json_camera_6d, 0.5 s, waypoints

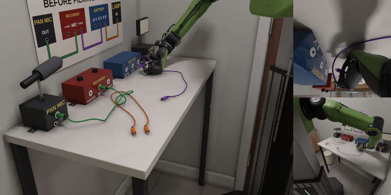R -19 -146 1225, -81 20 -55, 19 98 8, 0, tips 18 37 106, 18 57 108, 7 45 63, -10 43 56. Base. Camera 419, -2 -91 -41
{"arm": {"position": [-0.019, -0.146, 1.225], "rotation": [-0.557, 0.038, 0.830, 0.186, 0.979, 0.079], "gripper": 0.000, "thumb": [0.018, 0.037, 0.106], "index": [0.018, 0.057, 0.108], "middle": [0.007, 0.045, 0.063], "ring": [-0.010, 0.043, 0.056]}, "base": [0.000, 0.000, 0.000]}

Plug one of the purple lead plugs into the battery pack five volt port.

{"arm": {"position": [-0.012, -0.149, 1.239], "rotation": [-0.626, -0.098, 0.773, 0.091, 0.976, 0.197], "gripper": 0.001, "thumb": [0.019, 0.047, 0.101], "index": [0.021, 0.049, 0.103], "middle": [0.006, 0.045, 0.063], "ring": [-0.010, 0.042, 0.057]}, "base": [0.000, 0.000, 0.000]}
